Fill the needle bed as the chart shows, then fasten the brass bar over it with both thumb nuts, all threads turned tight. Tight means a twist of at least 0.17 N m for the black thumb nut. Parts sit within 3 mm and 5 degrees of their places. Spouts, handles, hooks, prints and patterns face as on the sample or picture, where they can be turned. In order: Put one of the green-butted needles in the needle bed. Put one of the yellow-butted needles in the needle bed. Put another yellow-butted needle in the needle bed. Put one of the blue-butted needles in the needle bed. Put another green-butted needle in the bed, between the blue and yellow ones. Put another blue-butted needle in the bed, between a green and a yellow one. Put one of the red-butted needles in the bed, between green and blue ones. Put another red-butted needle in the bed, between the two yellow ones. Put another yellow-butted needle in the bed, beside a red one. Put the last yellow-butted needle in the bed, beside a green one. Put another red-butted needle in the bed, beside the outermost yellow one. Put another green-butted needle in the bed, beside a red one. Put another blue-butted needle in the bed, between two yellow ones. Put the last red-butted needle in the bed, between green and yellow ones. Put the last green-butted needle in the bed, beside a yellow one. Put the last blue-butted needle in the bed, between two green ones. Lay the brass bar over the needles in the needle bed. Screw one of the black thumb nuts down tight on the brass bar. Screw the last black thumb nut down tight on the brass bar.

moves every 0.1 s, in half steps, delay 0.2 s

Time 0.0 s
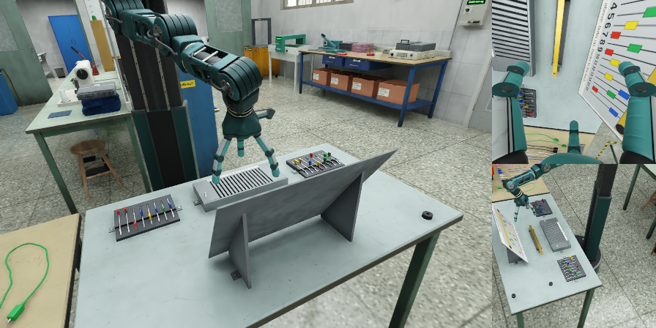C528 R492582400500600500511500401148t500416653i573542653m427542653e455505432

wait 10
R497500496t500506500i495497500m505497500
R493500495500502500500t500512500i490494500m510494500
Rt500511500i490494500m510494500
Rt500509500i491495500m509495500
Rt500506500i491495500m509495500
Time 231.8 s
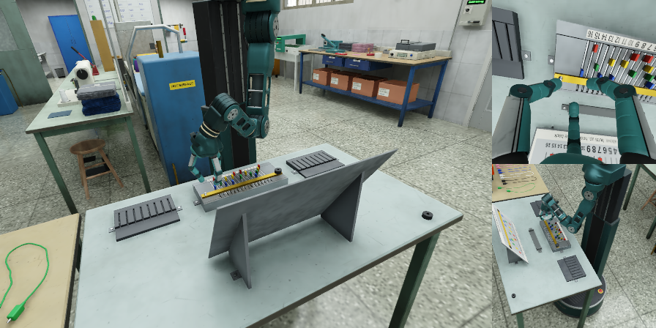C528 R462612440500600500600500508047t500469653i527516653m473516652e503590492

B508499468
B506499476
B504499484
R502500500 B502499492
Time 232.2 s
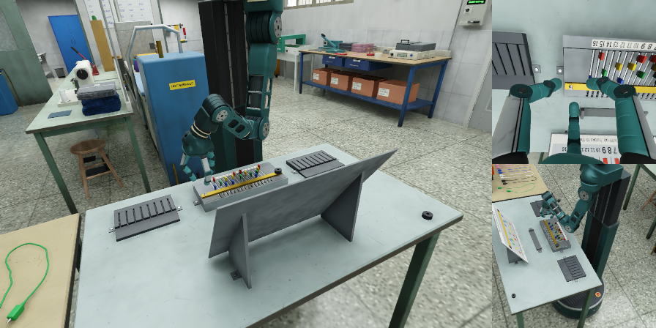C528 R455612441500600500600500496047t500469653i527516653m473516652e502590488

hold
hold
B500500500
hold
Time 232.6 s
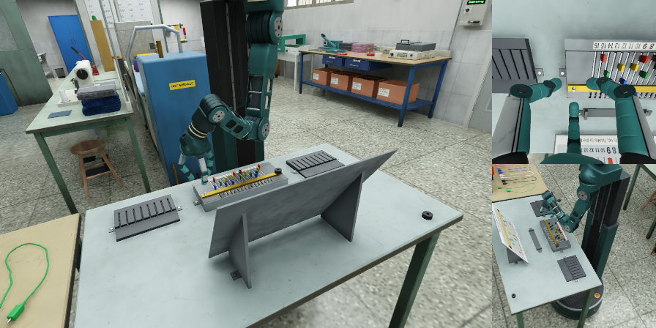C528 R454612442500600500600500493047t500469653i527516653m473516652e502590487

hold
R506500501500498500500
R517500503500496500500
R542500508500488500500
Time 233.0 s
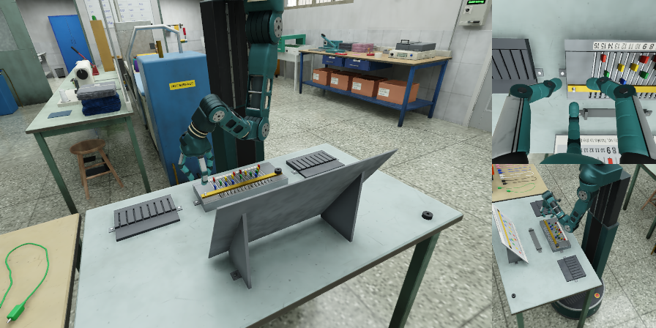C528 R454612442500600500600500493047t500469653i527516653m473516652e502590487

R570502515500478500500
R599504518500466500500
R617504519500458500500
R625504515500452498500
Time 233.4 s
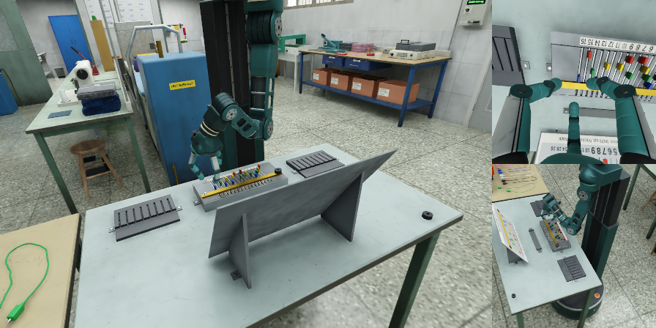C528 R465613444500600500600500505047t500469653i527516653m473516652e507591492

R629504512500446498500
R628504508500438498500
R627504504500432498500
R628504500502430498500
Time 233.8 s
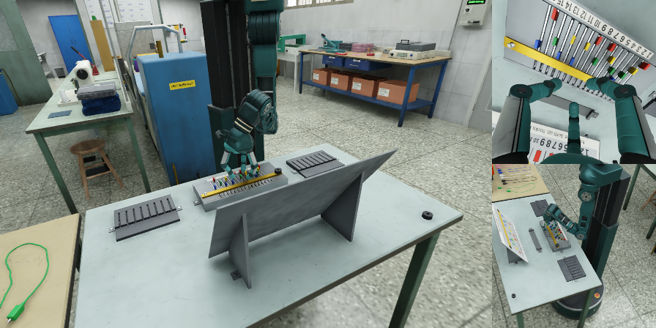C528 R491613447499600500592501540047t500469653i527516653m473516652e514592507

R629504496502428498500
R631504492500428498500
R630504488499430496500
R629504482501436496500
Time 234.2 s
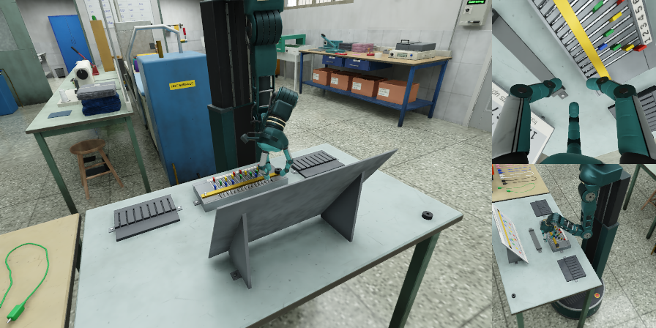C528 R518614446499600500560501580047t500469653i527516653m473516652e512592513

R630504477502440498500
R629504474500446498500
R629504472500450498500
R626504466502456498500
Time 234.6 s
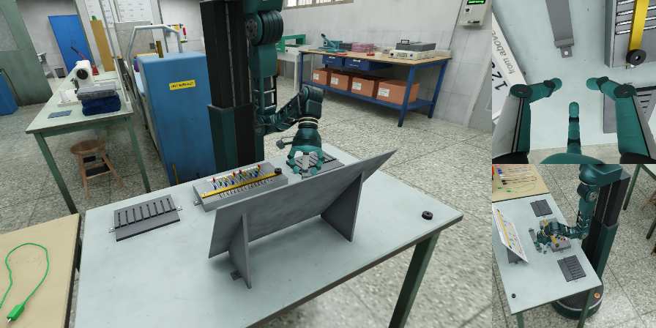C528 R545615443499600500518500598047t500469653i527516653m473516652e514592506

R625504462502462498500
R624504458500468498500
R624502454500470498500
R623502448499474496500
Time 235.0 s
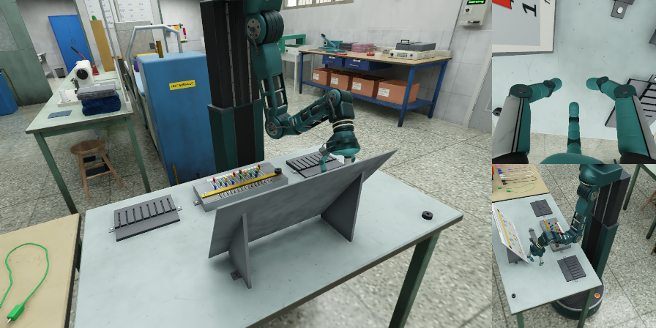C528 R571616436499600501488499599047t500469653i527516653m473516652e526591494

R620502445499476496500
R619502441500480498500
R617502439500482498500
R614504436500484498500
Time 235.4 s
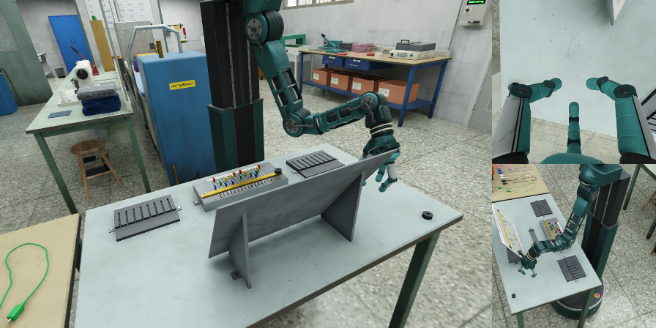C528 R596617425499600501469499595047t500469653i527516653m473516652e541585482

R606508435498486498500
R589518443498488498500
R567532455499492496500
R540542472499496496500
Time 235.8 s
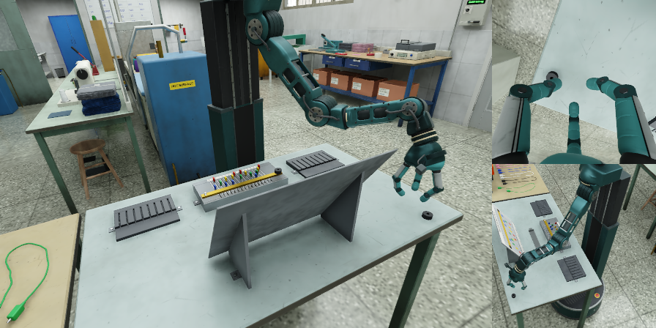C528 R618619412499600501459499591047t500469653i527516653m473516652e559571470

R517544484
R505534493
R501520496
hold
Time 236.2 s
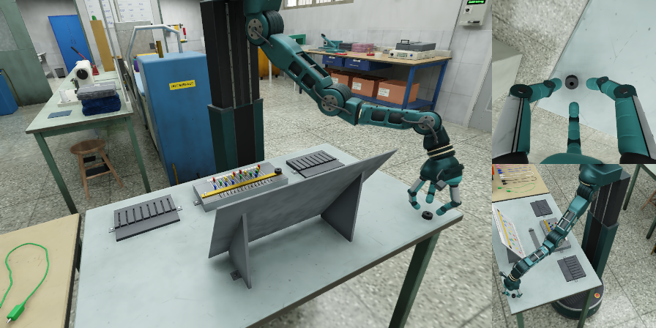C528 R626627408499600501456499590047t500469653i527516653m473516652e567560464

R500502498
hold
hold
hold
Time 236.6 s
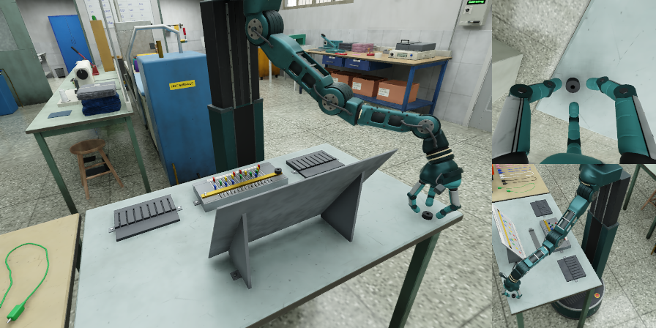C528 R626629407500600500456500590047t500469653i527516653m473516652e567559463

R501508496t500505500i495497500m504498500
R501516494
R501518494t500505500m504498500
R500518498t500505500i495497500m504498500
Rt500505500i495497500m504498500
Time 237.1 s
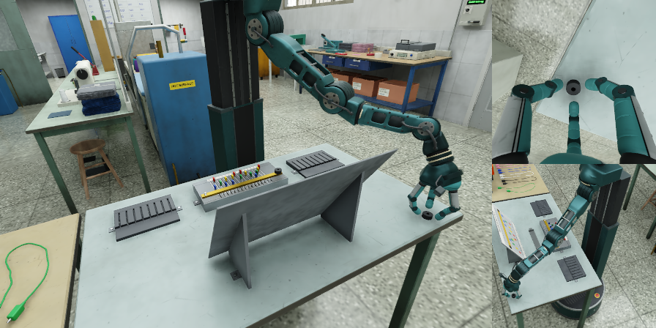C528 R626631407500600500456500590040t500472653i524514653m475514652e568558462

Rt500505500m504498500
R500500500t500505500i495497500m504498500
Rt500505500i495497500m504498500
Rt500505500i495497500m504498500
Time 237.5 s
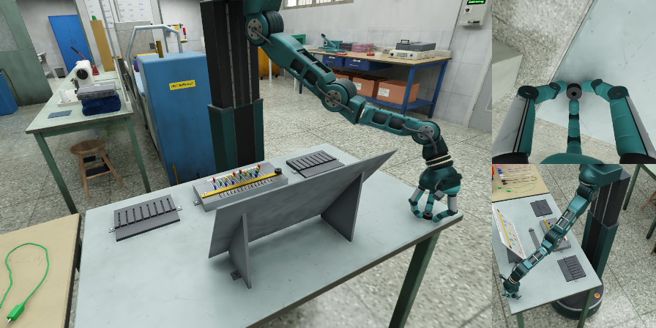C528 R626633406500600500456500590029t500478653i519511653m479512652e569556461

Rt500501499i498499499m501499499
Rt500505497i494496496m506497497
Rt500508496i489494494m511494495
Rt500510495i487493493m513493494
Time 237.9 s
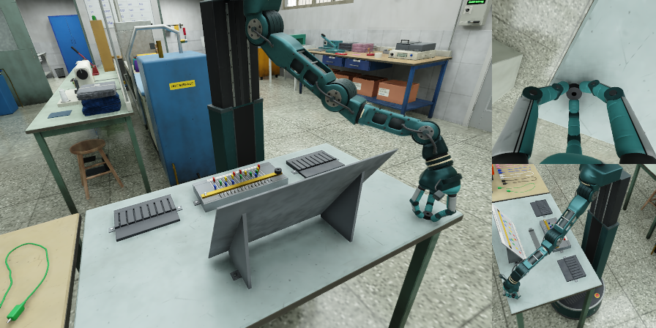C528 R626633406500600500456500590023t500481653i516510653m481511653e569556461

hold
R500498500
R500490500t500509496e500492500
R500478500e500478500
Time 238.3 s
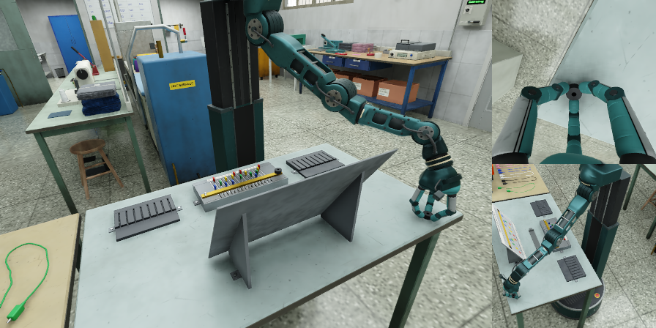C528 R626633406500600500456500590021t500482652i516509652m482510652e569556461

R500462500e498468502
R498448500e494468503
R498448500e496464503
R498454500e498460502
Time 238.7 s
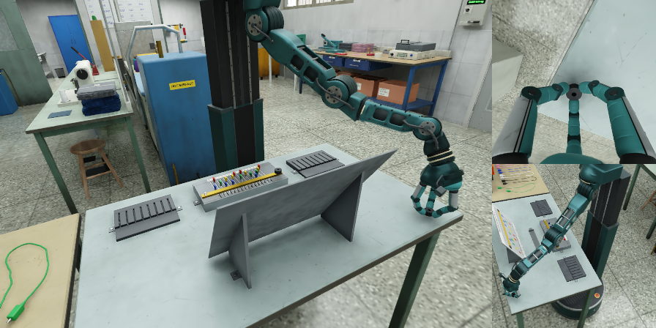C528 R626629406500600500456500590021t500482652i516509652m482510652e569552462

R500460500e500456500
R500458500e500458500
R500458500e502456500
R500458502e500456500
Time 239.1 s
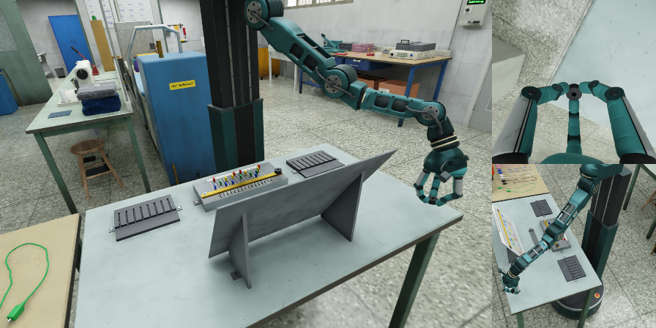C528 R626618406500600500456500590021t500482652i516509652m482510652e568544462

R500462502e502454500
R500472500e506450497
hold
hold
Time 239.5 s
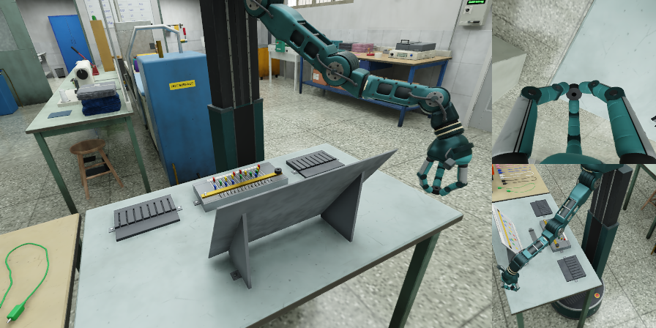C528 R626610406500600500456500590021t500482652i516509652m482510652e568535462

hold
hold
R500498500
hold
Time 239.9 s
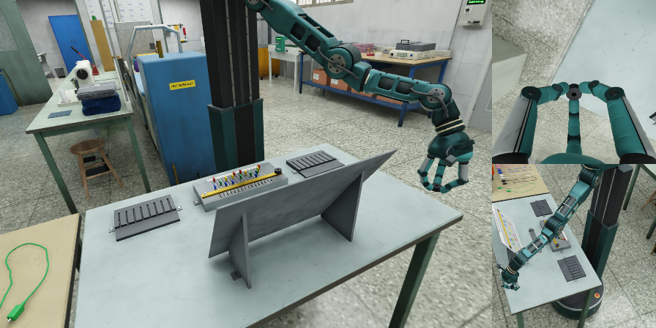C528 R626608406500600500456500590021t500482652i516509652m482510652e569531461

R496498503
R491500508
R479502516500502500500
R462502525500506500500
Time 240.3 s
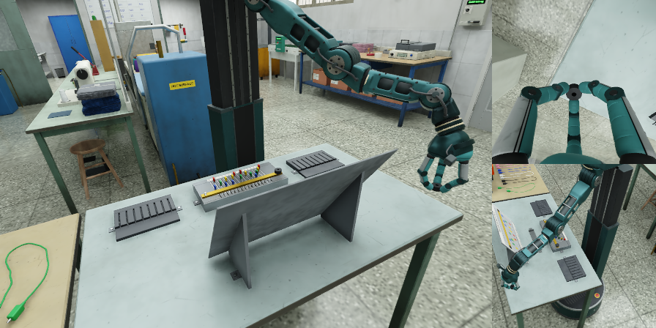C528 R625608407500600500456500590021t500482652i516509652m482510652e568532462

R436502539500510500500
R418502548500514500500
R399504550500516500500
R389504547500518502500
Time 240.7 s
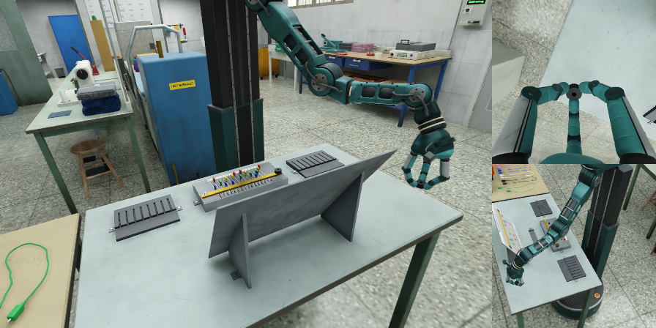C528 R616609413500600500461500592021t500482652i516509652m482510652e559545469

R384506542500522502500
R381506539500526502500
R380506533502528502500
R379506529502528500500
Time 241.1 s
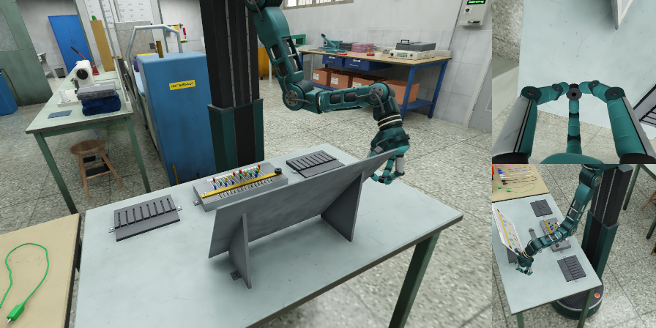C528 R592610423500600500475501597021t500482652i516509652m482510652e541560482

R379506525500530500500
R378506523500534502500
R377506519500538502500
R379506517500540502500
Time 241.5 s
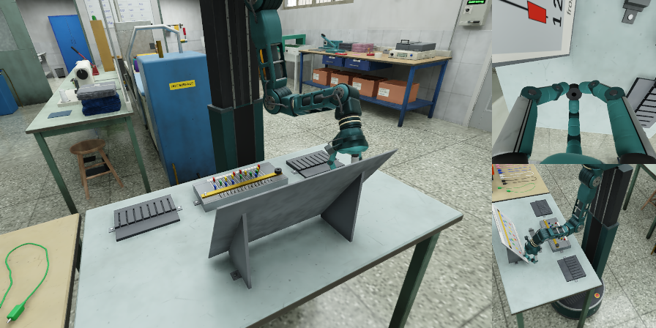C528 R567611429501600500496500600021t500482652i516509652m482510652e524566494

R379506515500544502500
R376506511500548502500
R376506509500550502500
R378506509500552502500
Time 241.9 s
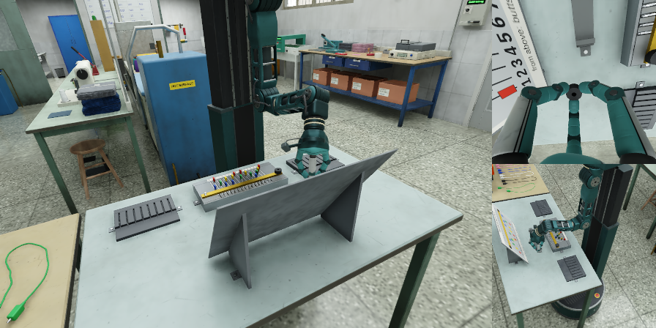C528 R541612433501600500527500596021t500482652i516509652m482510652e514567505

R377506507500556502500
R377506505500556502500
R376506503500556502500
R374506503501556504500
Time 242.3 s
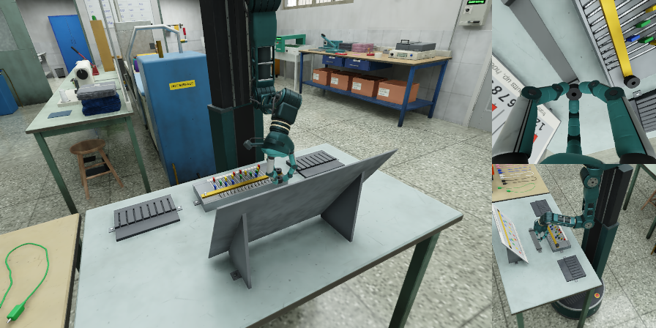C528 R515613435501600500562499579021t500482652i516509652m482510652e512567513

R374506501501554504500t500508497i488494494m512493494
R374506499500552502500
R375504495500550502500
R375504495500546502500
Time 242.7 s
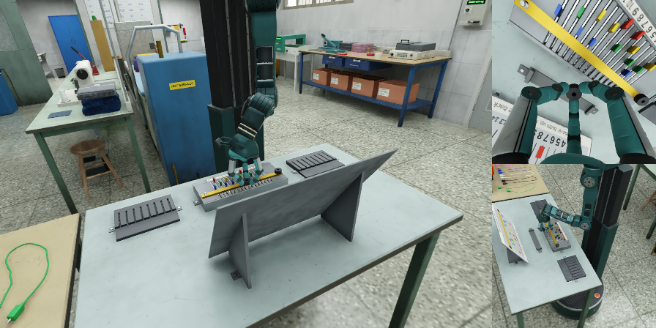C528 R489615437501600500587499549021t500482652i516509652m483510652e515567510

R385506495501538504500
R402506496501532504500
R432510497500522502500
R458516496500512502500
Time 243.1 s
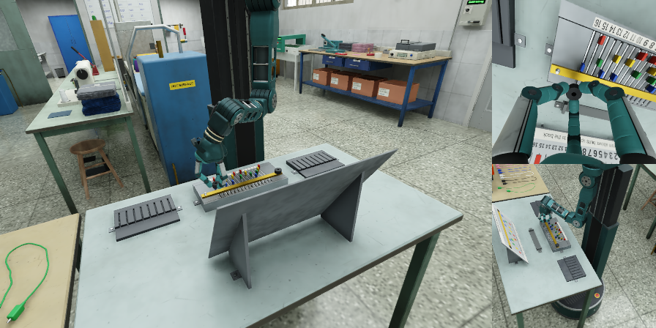C528 R464616437501600500598499519021t500482652i516509652m483510652e511567499

R483516497
R496510499
hold
hold
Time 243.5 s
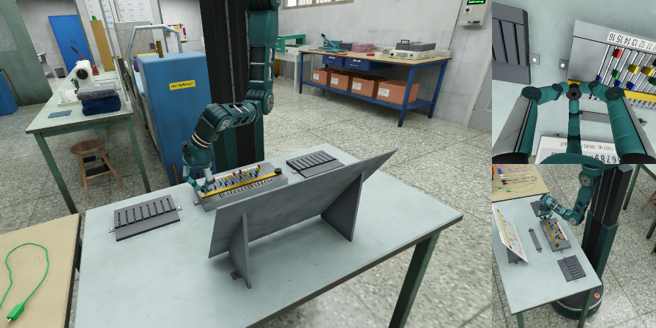C528 R456619436500600501599500511021t500482652i516509652m483510652e508566494

hold
R500502500
R502506500498500500500
R502508500
R502508500
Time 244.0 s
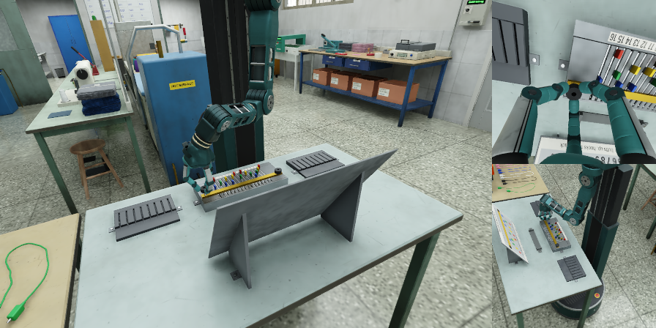C528 R456619436500600500599500511021t500482652i516509652m483510652e508566494

R500508500
R500508500
R500508500
hold
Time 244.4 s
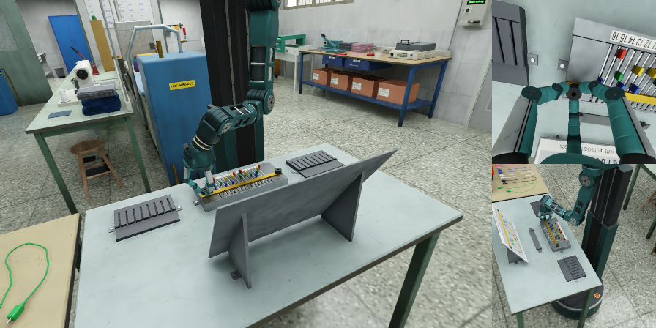C528 R457621436500600500599500511021t500482652i516509652m483510652e508567495

hold
R500502502500524500500
R500502502500548500500
R500502500502558500500
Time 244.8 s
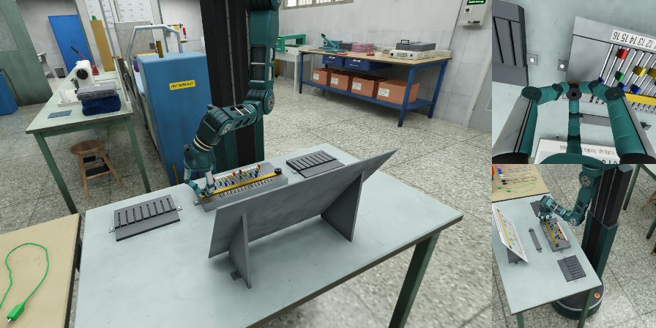C528 R457622436500600499600500510021t500482652i515509652m483510652e508567495

R500502500502558500500
R500502502500558500500
R500502502500556500500
R500502500502556498500
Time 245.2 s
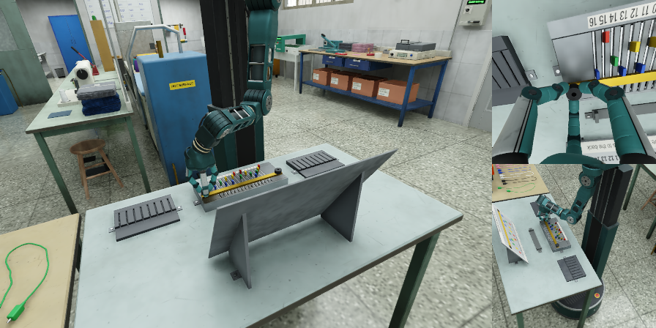C528 R457622436499600500595500469021t500482652i515509652m483510652e506565490

R500502500502554498500
R498502502500536500500
hold
hold
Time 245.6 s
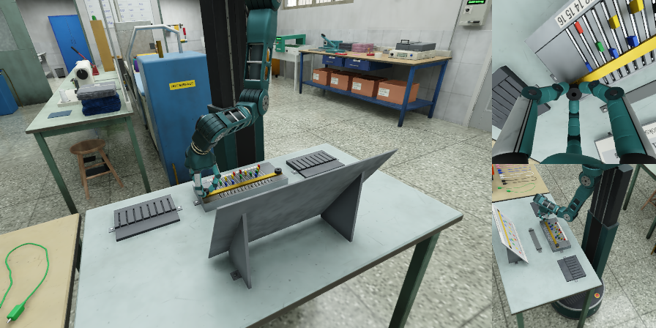C528 R457622436500600500576500435021t500482652i516509652m483510652e502564483

R505502493t500506498i491495496m509494496
R514502487t500502499i497498499m503498499
R523502492t500500499i501500500m499500500
R530502498t500501499i502501500m498501500
